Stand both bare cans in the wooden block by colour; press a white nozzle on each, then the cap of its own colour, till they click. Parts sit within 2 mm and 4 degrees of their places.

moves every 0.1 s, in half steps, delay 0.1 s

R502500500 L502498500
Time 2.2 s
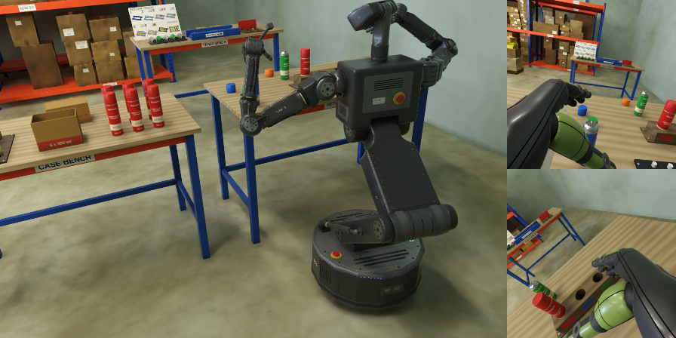C528 R626582777420544540548508587096t515488623i521606624m504606625r487607622l472604602e712606734 L501589708542556571565536433096t515512623i521394624m504394625r487393622l472396602e488643630

B504500503
B515502509
B530504517
B543505525
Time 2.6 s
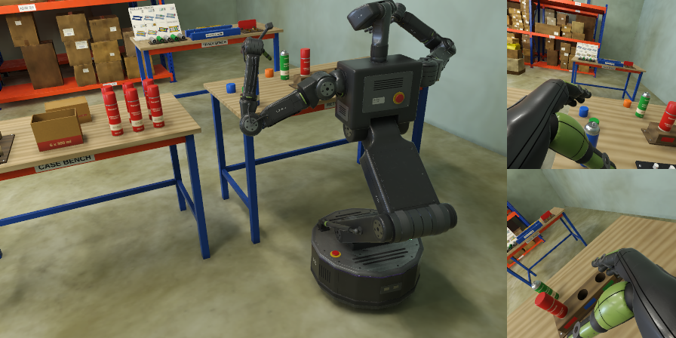C528 R621581781419544538546507589096t515488623i521606624m504606625r487607622l472604602e708606742 L498588709540556573567537435096t515512623i521394624m504394625r487393622l472396602e487643633

B553506531
B557507533
B555507532
B550506529
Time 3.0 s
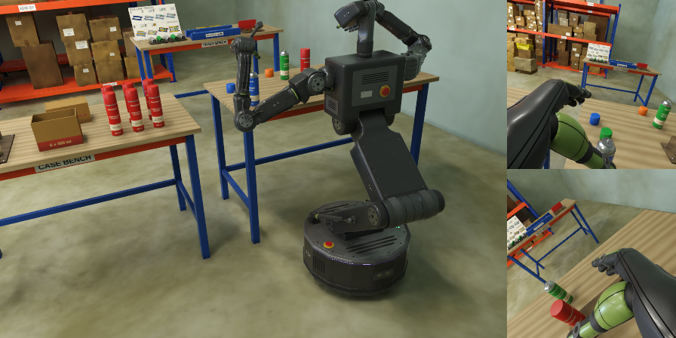C528 R599582806415544530537508593096t515488623i521606624m504606625r487607622l472604602e690606773 L483589722533557576573536441096t515512623i521394624m504394625r487393622l472396602e480643643

B540505524
B527503516
B513502508
hold
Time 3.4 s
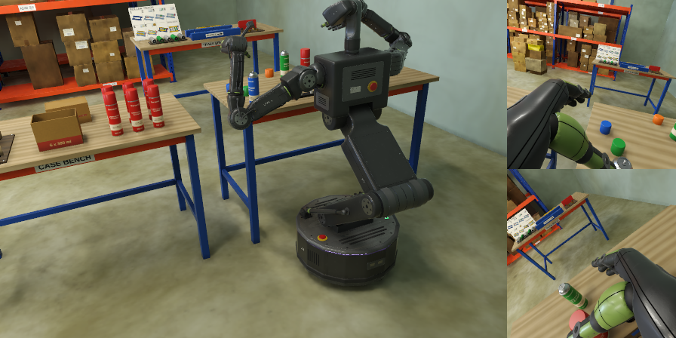C528 R586582817414544525532508594096t515488623i521606624m504606625r487607622l472604602e679606789 L475590727529556577576536445096t515512623i521394624m504394625r487393622l472396602e477643648

hold
R502498500
hold
hold
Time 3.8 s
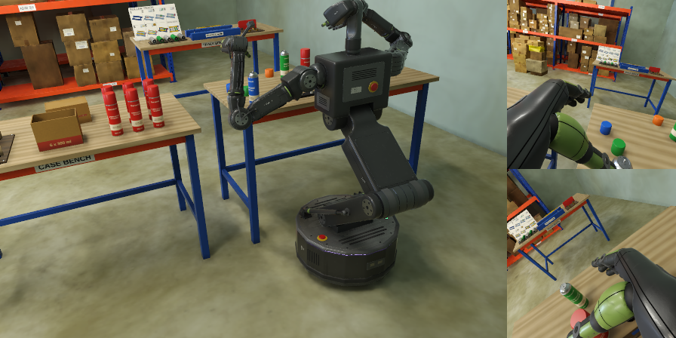C528 R587582815414544526532508594096t515488623i521606624m504606625r487607622l472604602e679606789 L476589726529556577576536445096t515512623i521394624m504394625r487393622l472396602e477643648

hold
hold
hold
hold
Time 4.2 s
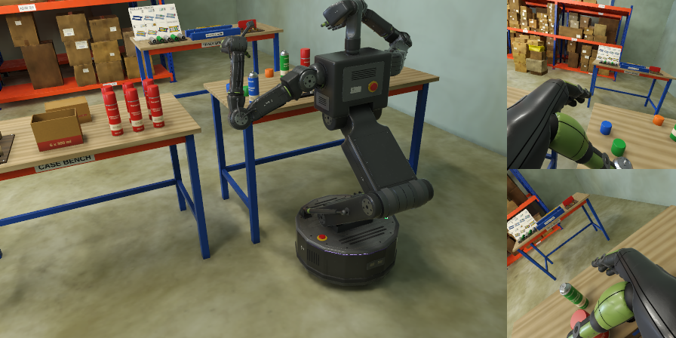C528 R586582816414544526532508594096t515488623i521606624m504606625r487607622l472604602e679606789 L475589726529556577576536445096t515512623i521394624m504394625r487393622l472396602e477643648

Ri501500500r500495501
Rm501500500r500472499l501485506
Ri502500500m502500500r501440477l505454502
Rr502441452l507437478
Rr505466447l506452454
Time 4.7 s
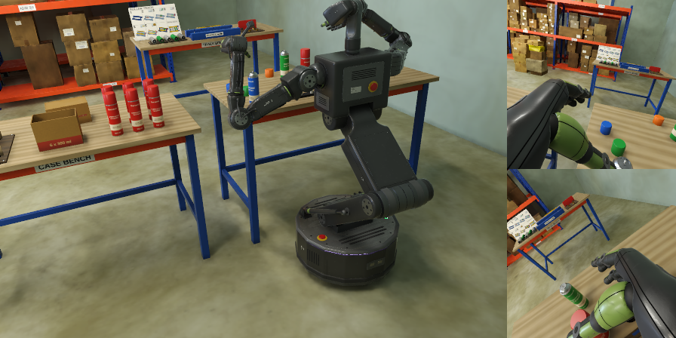C528 R586582816414544526532508594096t515488623i523605624m505606625r485559611l473572609e679606789 L475589726529556577576536445096t515512623i521394624m504394625r487393622l472396602e477643648

Rr503492467l504481457
Rr500499492
Rr500500498l501500495
Rr499500498l501500498
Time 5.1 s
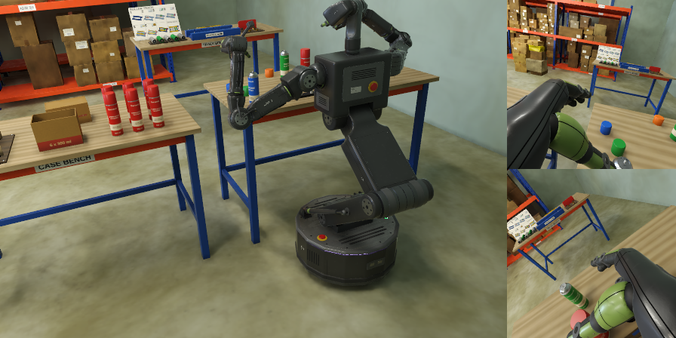C528 R586582816414544526532508594096t515488623i523606624m506606625r490539569l478539561e679606789 L475589726529556577576536445096t515512623i521394624m504394625r487393622l472396602e477643648

Li501500500r500505501
Lm501500500r500528499l501515506
Li502500500m502500500r501560478l505546502
Lr502559452l507563478
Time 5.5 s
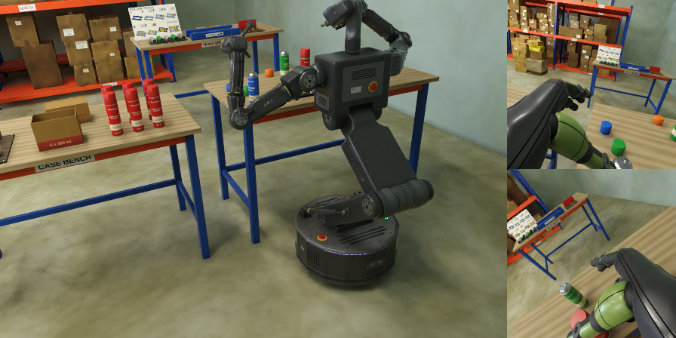C528 R586582816414544526532508594096t515488623i523606624m506606625r490540567l479539560e679606789 L475589726529556577576536445096t515512623i522395624m505394625r486425619l473414609e477643648

Lr504535447l506548454
Ll504520457
Ll500501478
Ll501500496
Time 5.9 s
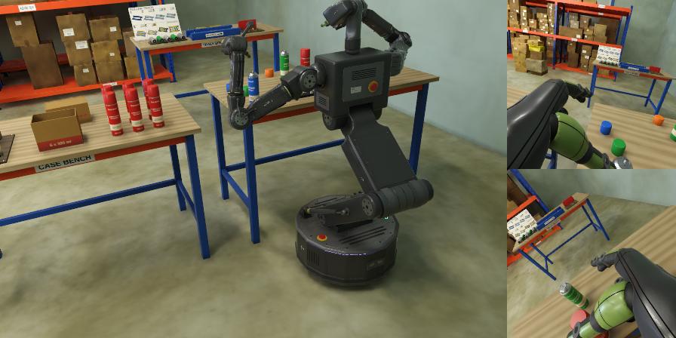C528 R586582816414544526532508594096t515488623i523606624m506606625r490540567l479539560e679606789 L475589726529556577576536445096t515512623i523394624m506394625r490460567l478462562e477643648

Ll501500498
R496500499498498502500 Ll501500498
R487502492495494505500
R475504484489490508500e494498503
R466504477486486511500e492496503 Ll500499499
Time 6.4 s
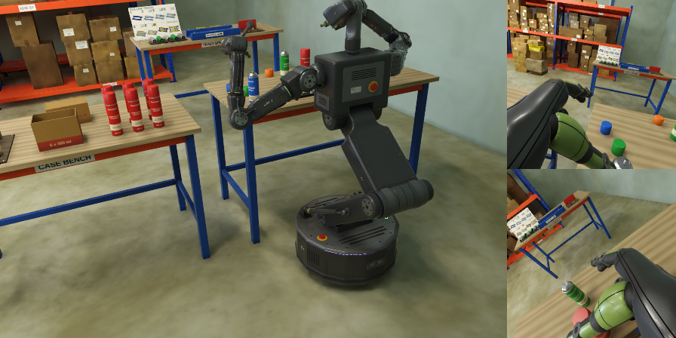C528 R584582814412543522529511595096t515488623i523606624m506606625r490540567l479539560e678606789 L475589726529556577576536445096t515512623i523394624m506394625r490460566l479462560e477643648

R454504467480482515500e488494504
R446504458473478519500e481498507
R441504449467474522500e479498508
R435502438459472523500e475494508
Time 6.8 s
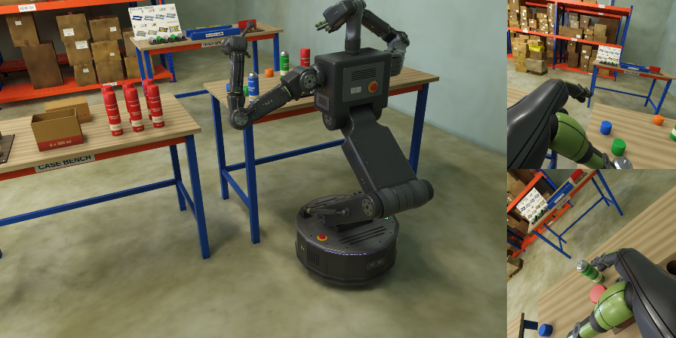C528 R573583806406534502513530595096t515488623i523606624m506606625r490540567l479539560e674605791 L475589726529556577576536445096t515512623i523394624m506394625r490460566l479461559e477643648

R431500428451470524500e473494509
R432492418444468528500e473496509
R435486412436470527500e471494509
R438478407425470525500e465494510
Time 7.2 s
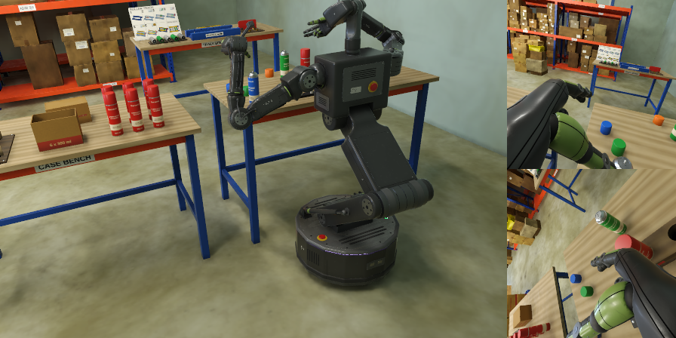C528 R558581788404510473485563576096t515488623i523606624m506606625r490540567l479539560e668604793 L475589726529556577576536445096t515512623i523394624m506394625r490460566l479461559e476643648

R444468406416470522500e459492509
R449460411408470519500e461496509
R454452416399472517500e459494507
R456446428392476510500e454492506
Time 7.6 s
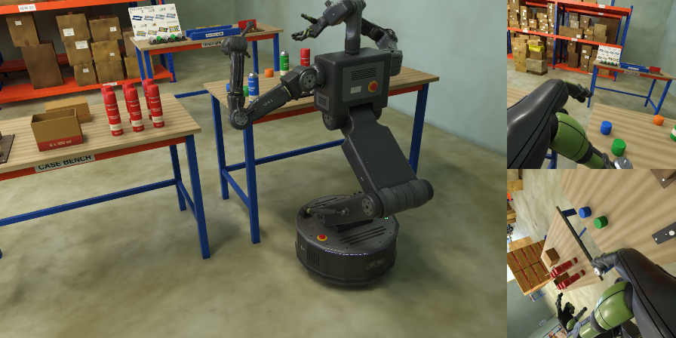C528 R545573768413471459461590518096t515488623i523606624m506606625r490540567l479539560e659602794 L475589726529556577576536445096t515512623i523394624m506394625r490460566l479461559e477643648

R458442442385478505500e452490504
R457440459380480498500e454492504
R453444475377482492500e450494502
R448454492374484486500e445490499
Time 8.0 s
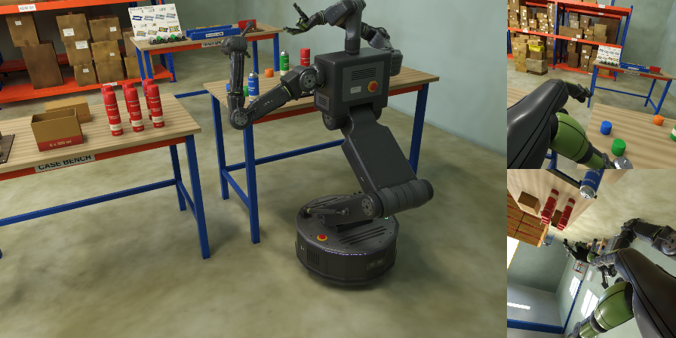C528 R535560757418444486463569438096t515488623i523606624m506606625r490540567l479539560e649600795 L475589726529556577576536445096t515512623i523394624m506394625r490460566l479461559e476643648

R443466510373488483500e447488497
R439480522373490479500
R436496529374492474500
R436504529374494472500
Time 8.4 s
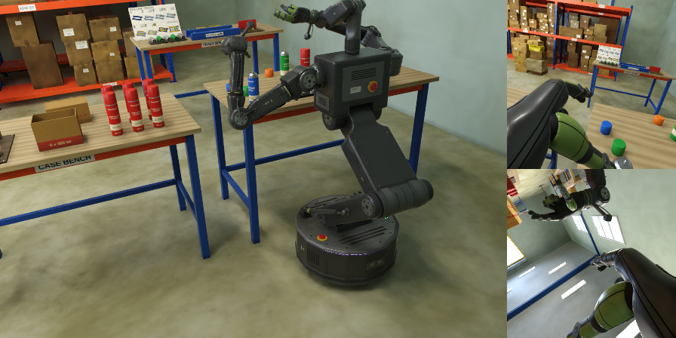C528 R521554762411464526475492404096t515488623i523606624m506606625r490540567l479539560e638597794 L475589726529556577576536445096t515512623i523394624m506394625r490460566l479461559e476643648

R441512524378496474500
R444524519382498473500
R446536515388502470500
R451546510393506469500e454476481
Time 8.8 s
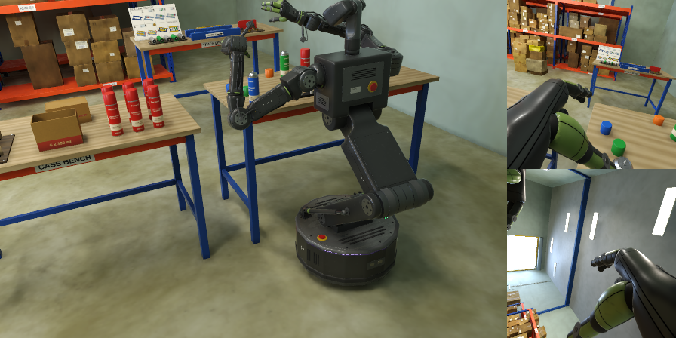C528 R508561767408514535467424444096t515488623i523606624m506606625r490540567l479539560e627594792 L475589726529556577576536445096t515512623i523394624m506394625r490460566l479461559e476642648

R458558503398510470500e456478481
R465566498404514471500e458482481
R472570492410518470500e460484480
R480572487418520469500e462482478
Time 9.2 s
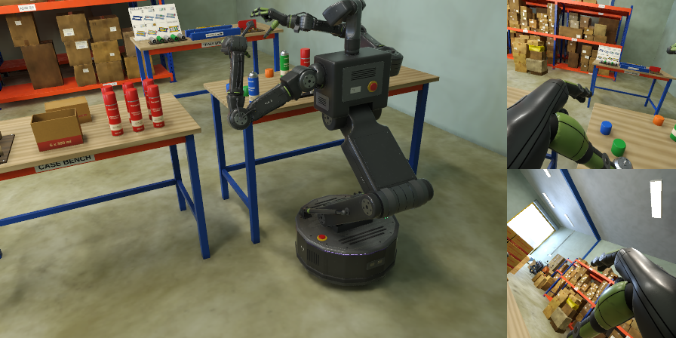C528 R499576767418555516446416512096t515488623i523606624m506606625r490540567l479539560e619590788 L475589726529556577576536445096t515512623i523394624m506394625r490460566l479461559e476642648

R487572482426522468500e464480478
R495570481434524468500e466484479
R502566477442526471500e470486481
R507562479451526474500e472488480
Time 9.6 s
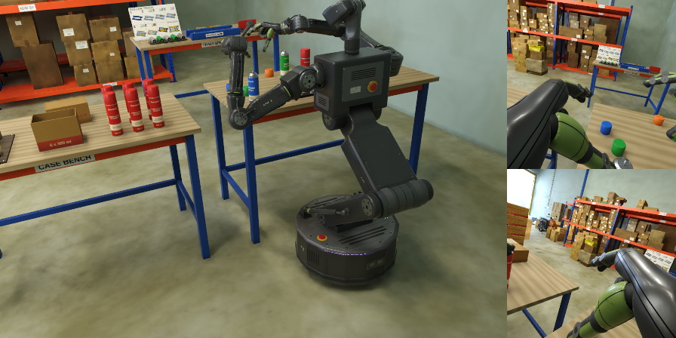C528 R497593762434575492437451560096t515488623i523606624m506606625r490540567l479539560e612587784 L475589726529556577576536445096t515512623i523394624m506394625r490460566l479461559e476642648

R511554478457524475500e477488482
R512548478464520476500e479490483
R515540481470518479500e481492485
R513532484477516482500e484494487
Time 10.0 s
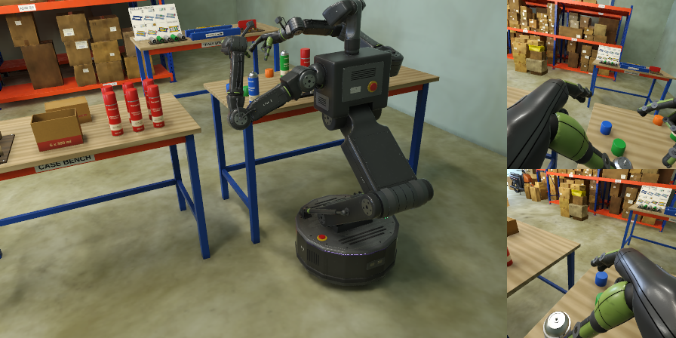C528 R499605757446581479444484581096t515488623i523606624m506606625r490540567l479539560e608585781 L475589726529556577576536445096t515512623i523394624m506394625r490460566l479461559e476642648

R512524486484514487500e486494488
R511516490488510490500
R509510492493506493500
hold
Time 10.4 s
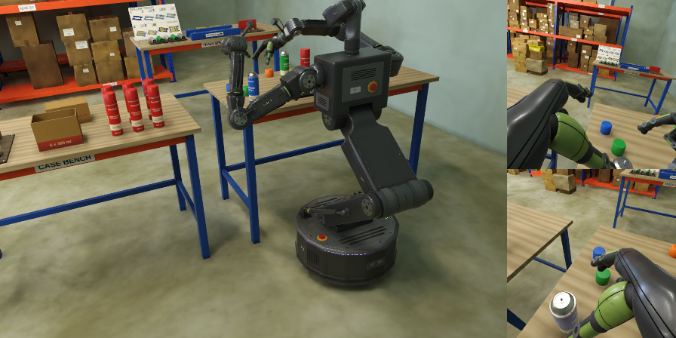C528 R501610754451583474451499587096t515488623i523606624m506606625r490540567l479539560e606584779 L475589726529556577576536445096t515512623i523394624m506394625r490460566l479461559e476642648

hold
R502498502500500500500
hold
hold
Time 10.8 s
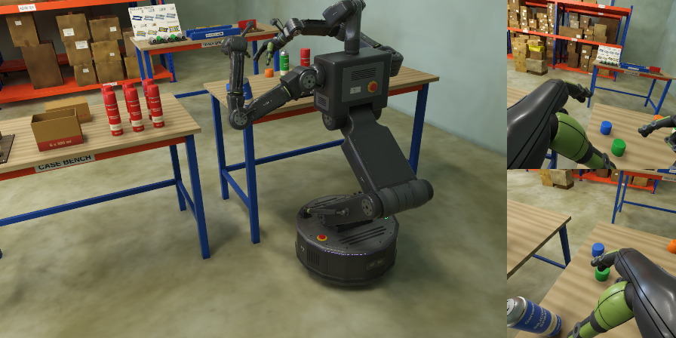C528 R502611754452583473452500588096t515488623i523606624m506606625r490540567l479539560e606584779 L475589726529556577576536445096t515512623i523394624m506394625r490460566l479461559e476642648

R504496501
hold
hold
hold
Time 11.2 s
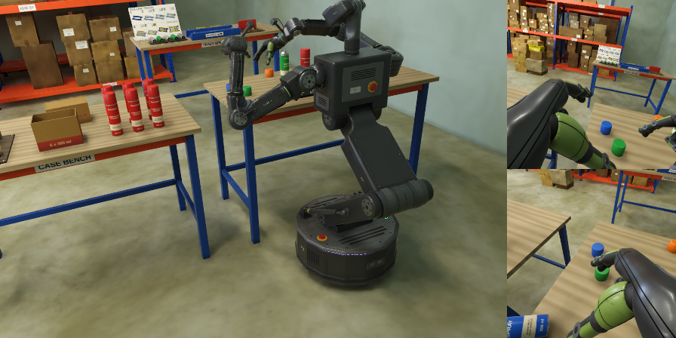C528 R502611754452583473452500588096t515488623i523606624m506606625r490540567l479539560e606584779 L475589726529556577576536445096t515512623i523394624m506394625r490460566l479461559e476642648

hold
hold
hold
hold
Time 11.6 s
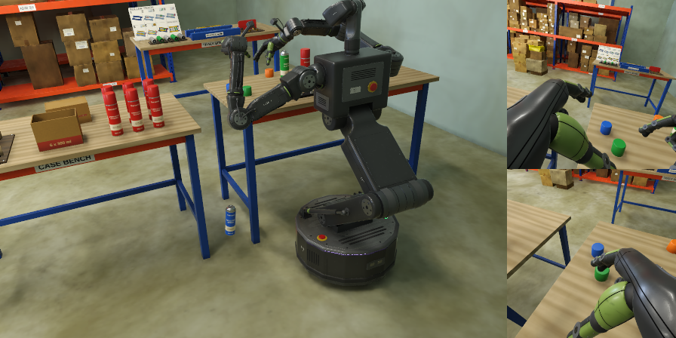C528 R502610754452583473452500588096t515488623i523606624m506606625r490540567l479539560e606584779 L475589726529556577576536445096t515512623i523394624m506394625r490460566l479461559e476642648

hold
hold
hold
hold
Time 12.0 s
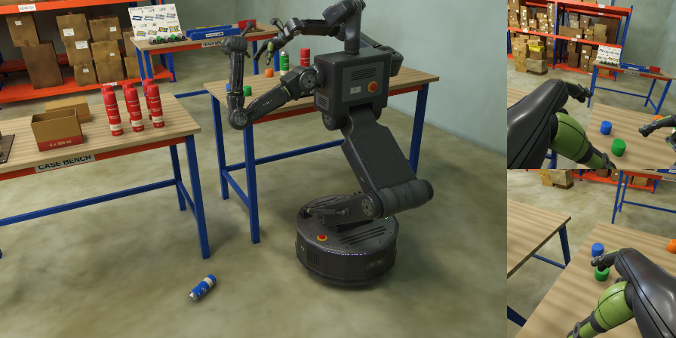C528 R502610754452583473452500588096t515488623i523606624m506606625r490540567l479539560e606584779 L475589726529556577576536445096t515512623i523394624m506394625r490460566l479461559e476642648

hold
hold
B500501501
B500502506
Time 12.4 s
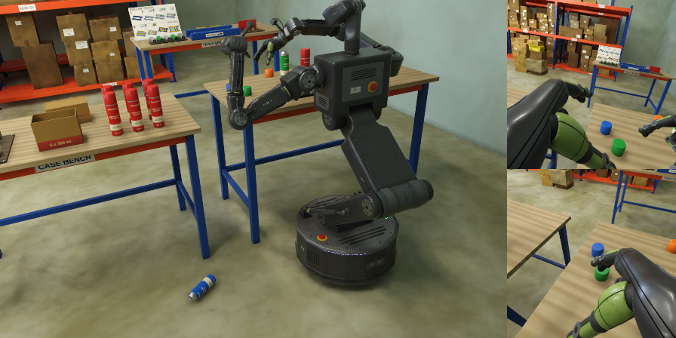C528 R502610754452583473452500587096t515488623i523606624m506606625r490540567l479539560e606584779 L475589726529556577576536446096t515512623i523394624m506394625r490460566l479461559e476642648

B501505513
B501508520
B502511526
B502514532
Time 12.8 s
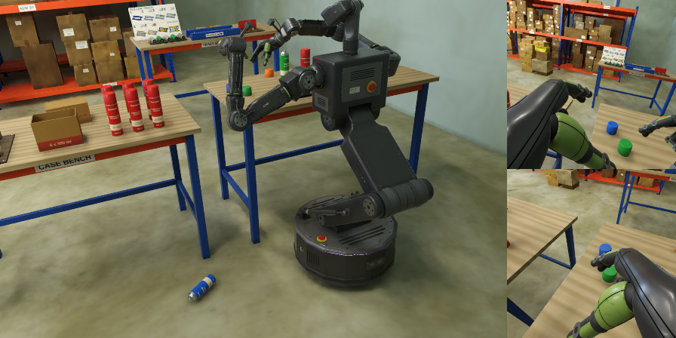C528 R495610747453583471447500585096t515488623i523606624m506606625r490540567l479539560e597584778 L470589718525556579579536450096t515512623i523394624m506394625r490460566l479461559e476643640

B502516538
B502519544
B503521549
B503523555
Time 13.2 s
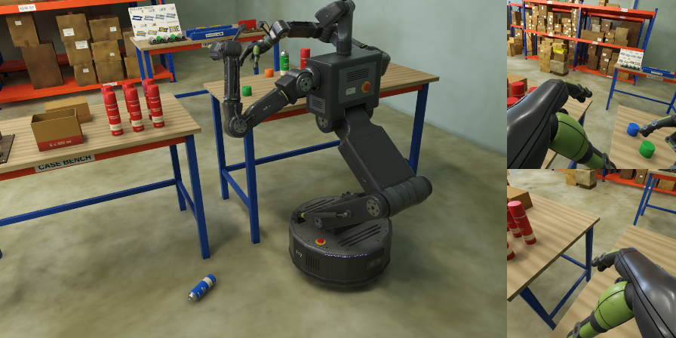C528 R481610731457583465436500577096t515488623i523606624m506606625r490540567l479539560e578584775 L460589699514556581584536460096t515512623i523394624m506394625r490460566l479461559e475643622

B503525560
B503527564
B503529568
B503531573
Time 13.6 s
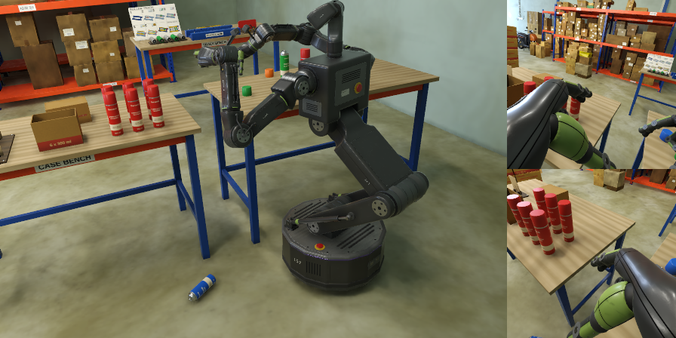C528 R463611704465583457423500564096t515488623i523606624m506606625r490540567l479539560e550584766 L448589669498556583590536477096t515512623i523394624m506394625r490460566l479461559e478642596

B503532577
B503533579
B503534581
B504535582
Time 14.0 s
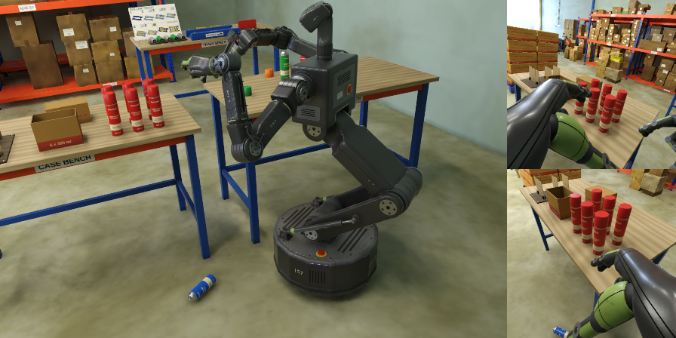C528 R449611667476583450410500544096t515488623i523606624m506606625r490540567l479539560e520584747 L443589629479556580593536499096t515512623i523394624m506394625r490460566l479461559e490642565

B504536584
B503536584
B503536585
B503535585
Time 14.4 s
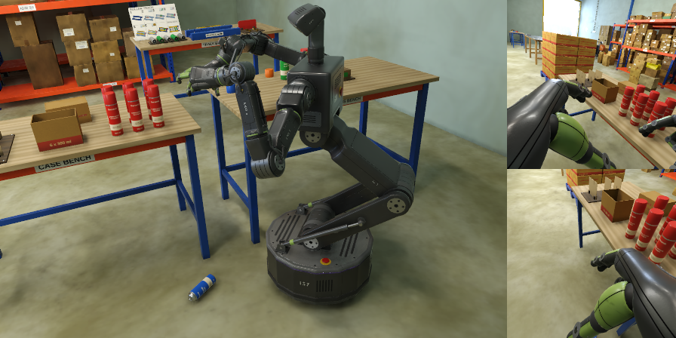C528 R444611624489583446402500519096t515488623i523606624m506606625r490540567l479539560e492584720 L448589586459556572590536523096t515512623i523394624m506394625r490460566l479461559e509642536

B503535584
B503535582
B504534581
B504533579
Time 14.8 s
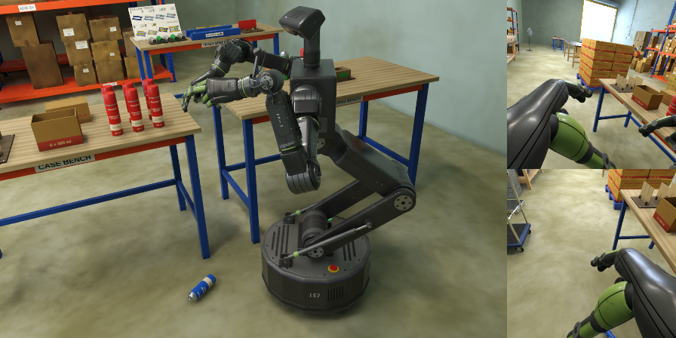C528 R451611582503583445400500494096t515488623i523606624m506606625r490540567l479539560e473584687 L464589546443556560582536545096t515512623i523394624m506394625r490460566l479461559e535642513

B503532576
B503531572
B503529567
B503527564
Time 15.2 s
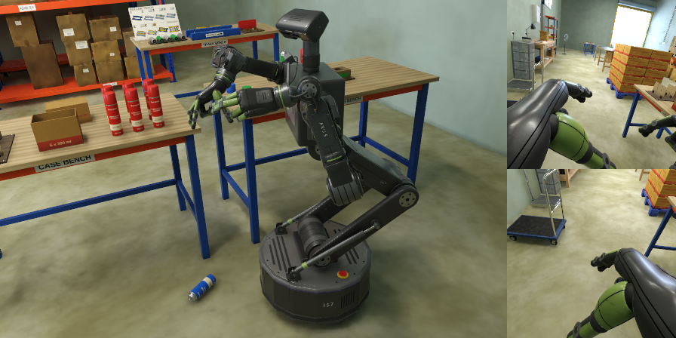C528 R465611547515583447404500472096t515488623i523606624m506606625r490540567l479539560e463584655 L485589515431556546570536562096t515512623i523394624m506394625r490460566l479461559e562642499

B503525559
B503523556
B502521550
B502518544
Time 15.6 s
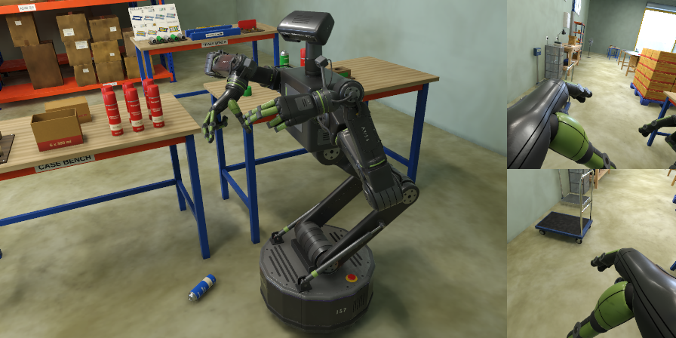C528 R480611524524583450410500457096t515488623i523606624m506606625r490540567l479539560e460584629 L506589496424556533559536572096t515512623i523394624m506394625r490460566l479461559e585642492

B502516538
B502513532
B502511526
B501508519
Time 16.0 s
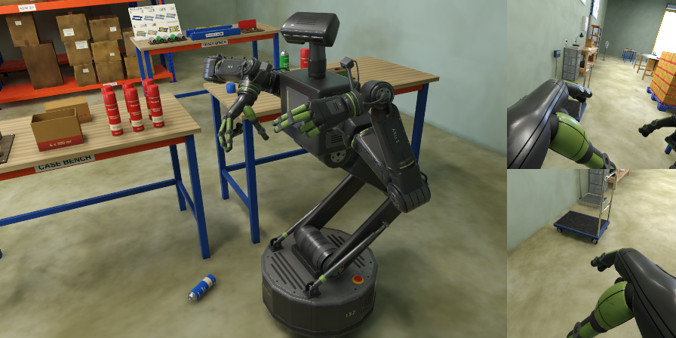C528 R491611511529583453415500448096t515488623i523606624m506606625r490540567l479539560e461584614 L520589486421556526551536578096t515512623i523394624m506394625r490460566l479461559e598642490

B501505513
B500503506
hold
hold
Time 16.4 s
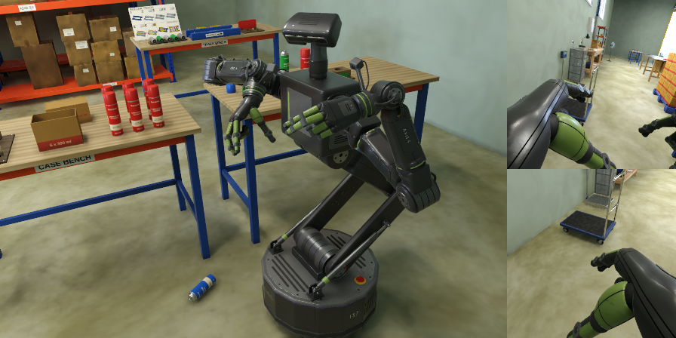C528 R494610508530583453416500446096t515488623i523606624m506606625r490540567l479539560e462584610 L523589483421556524549536579096t515512623i523394624m506394625r490460566l479461559e602642490

hold
hold
B501500500
B506502500
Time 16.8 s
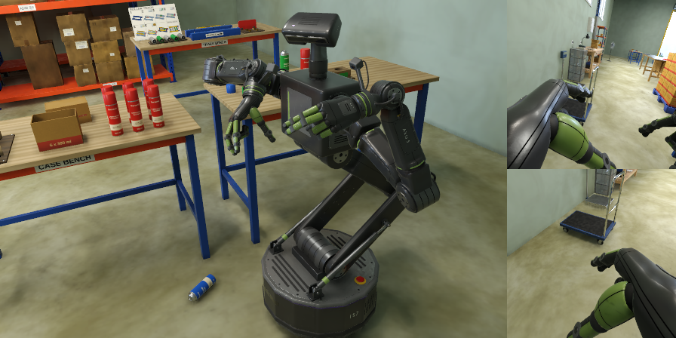C528 R494610508530583453416500446096t515488623i523606624m506606625r490540567l479539560e462584610 L523589483421556524549536579096t515512623i523394624m506394625r490460566l479461559e602642490

B514505500
B523507500
B532510500
B540512500
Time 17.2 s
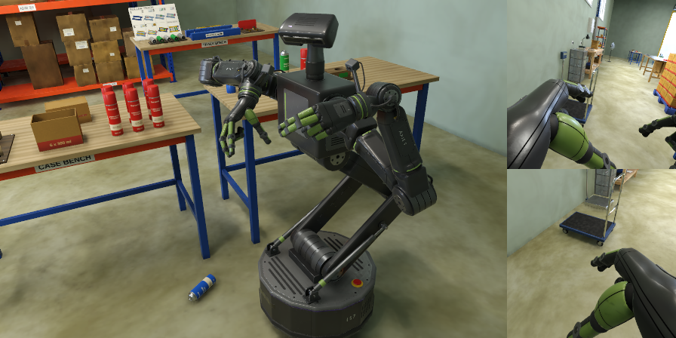C528 R488610502530583453416500446096t515488623i523606624m506606625r490540567l479539560e455584603 L517589477421556523549536579096t515512623i523394624m506394625r490460566l479461559e595642483

B547515499
B552516499
B558518500
B561519500
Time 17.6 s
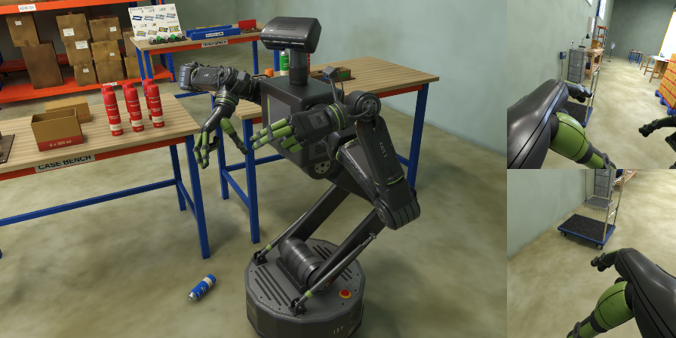C528 R470610485530583453416500446096t515488623i523606624m506606625r490540567l479539560e438584587 L500589461421556524549536579096t515512623i523394624m506394625r490460566l479461559e578642467

B563520499
B566521499
B566521500
B565520500
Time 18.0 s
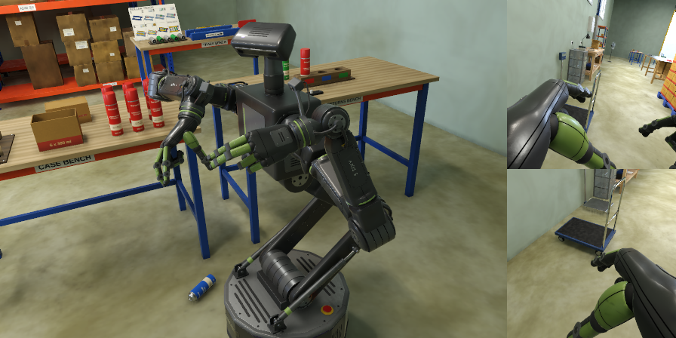C528 R449610465530583453416500446096t515488623i523606624m506606625r490540567l479539560e416584567 L478589440421556524549536579096t515512623i523394624m506394625r490460566l479461559e556642446

B563519499
B560519499
B556518500
B550516500
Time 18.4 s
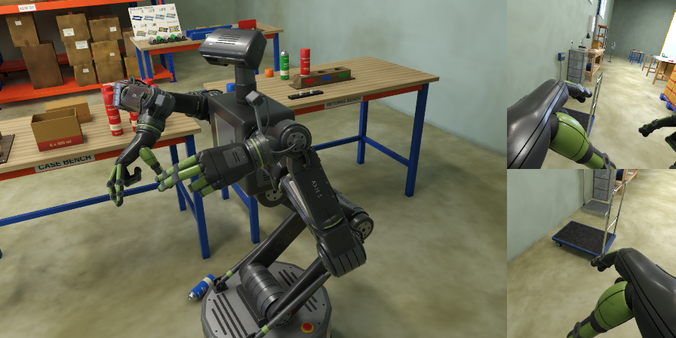C528 R428611446530583453416500446096t515488623i523606624m506606625r490540567l479539560e396584548 L457589421421556524550536579096t515512623i523394624m506394625r490460566l479461559e536642427

B544513500
B537511499
B529509500
B521507500
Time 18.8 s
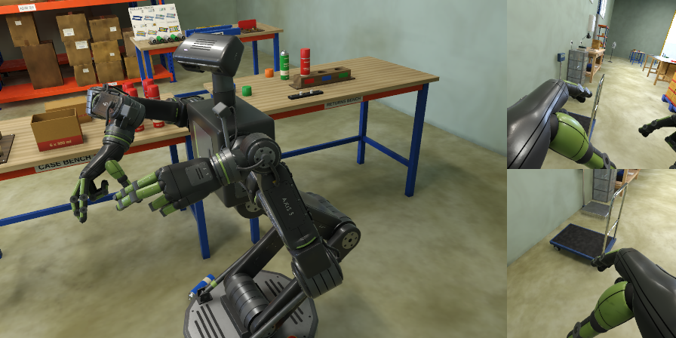C528 R415611434530583453416500446096t515488623i523606624m506606625r490540567l479539560e384584537 L444589409421556524550536579096t515512623i523394624m506394625r490460566l479461559e523642415

B512504500
hold
hold
R496514527506500497500t500503501i501496501m500496500e494488515 B500500500
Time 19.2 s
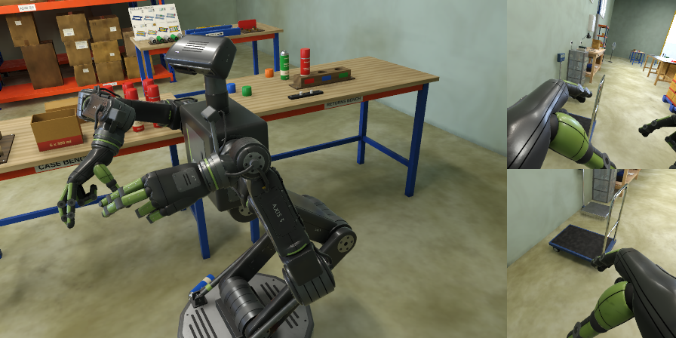C528 R414610432530583453416500446096t515488623i523606624m506606625r490540567l479539560e381584534 L443589407421556524550536579096t515512623i523394624m506394625r490460566l479461559e521642413

R488536549511502492500t500505501i500492501m500495500e479500530
R481554566516504487500m500495500
R480564576520504485500t500506501i500495500m500495500
R483566582520504485500t500505500m500495500
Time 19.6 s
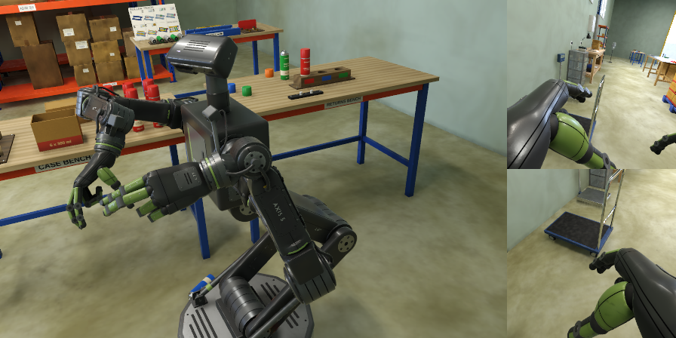C528 R411621445536585462415513449091t515493624i523597625m506601625r490540567l479539560e375587543 L442589407421556524550536579096t515512623i523394624m506394625r490460566l479461559e521642413

R485568582522504484500t500506501i500497500m500498500r500500499l500500499
R485568582522504486500t500518501i500491501m500492500r500500497l500500498e471528547
R483570582522504486500t499500500i500501500m500499500r500501500l500500499e475528547
R485570580522504486500t500496499i500503500r500500501e477530546
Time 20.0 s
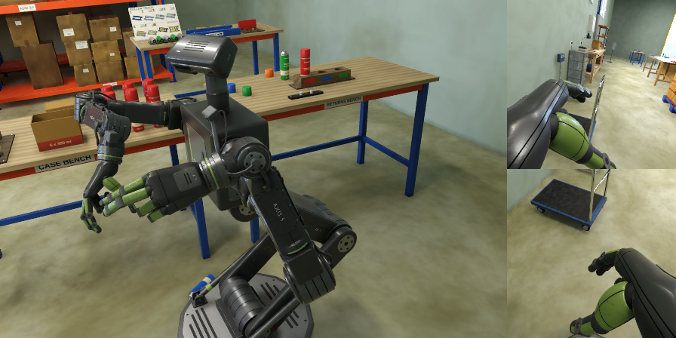C528 R408636463544586473416529455072t515506626i523591626m506594625r490540565l479539559e368594554 L442589407421556524550536579096t515512623i523394624m506394625r490460566l479461559e521643413

R485570580522506488500l500500501
R485572580522506488500
R487572579522508488500t500499500
R487572579523508490500
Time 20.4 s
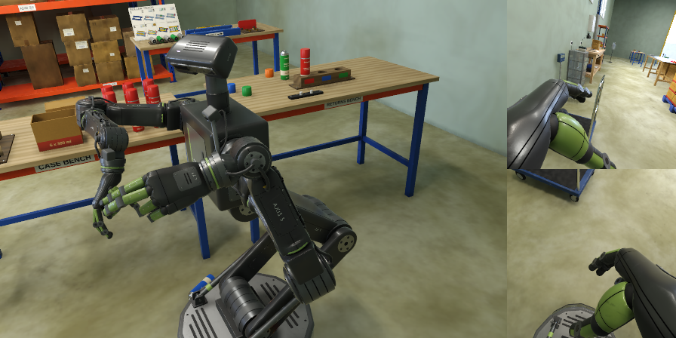C528 R405652481551585485417544466084t515497624i523596626m506597625r490540566l478539560e364602565 L442589407421556524550536579096t515512623i523394624m506394625r490460566l479461559e521642413

R489572579523508492500
R489572579523508492500
R488572577521508492500e495528543
R488572577519508495500e497528543
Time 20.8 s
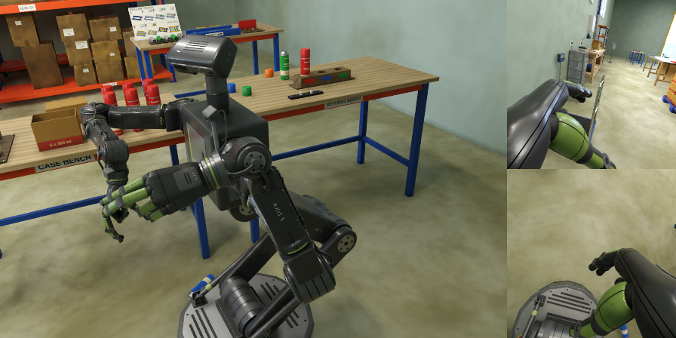C528 R403668498556583495418554479084t515497624i523596626m506597625r490540566l478539560e362609575 L442589407421556524550536579096t515512623i523394624m506394625r490460566l479461559e521643413

R491574579520510497500e499528541
R491574579520510497500
R491574579520510499500
R491572579520510501500
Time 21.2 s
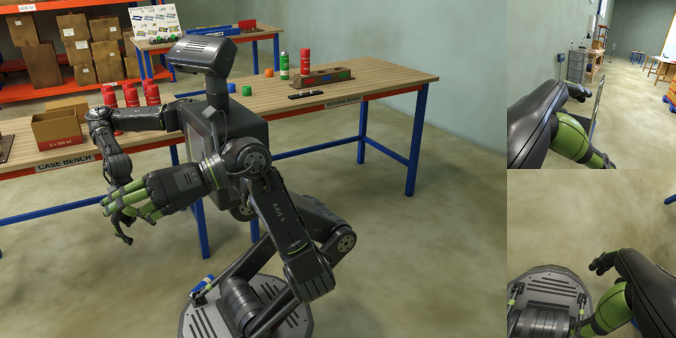C528 R401684515558581503419558493084t515497624i523596626m506597625r490540566l478539560e362616585 L442589407421556524550536579096t515512623i523394624m506394625r490460566l479461559e521643413

R491574579520512501500
R491572579519512503500
R493572580519510505500
R493572580517510505500e511526531
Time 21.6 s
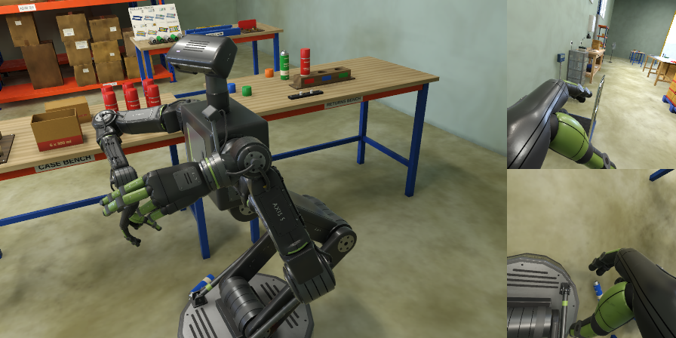C528 R400700533557581510418557508084t515497624i523596626m506597625r490540566l478539560e364623594 L442589407421556524550536579096t515512623i523394624m506394625r490460566l479461559e521643413

R493574580517512505500e511524531
R495572580517512507500
R495572582518512509500
R495570582516510512500
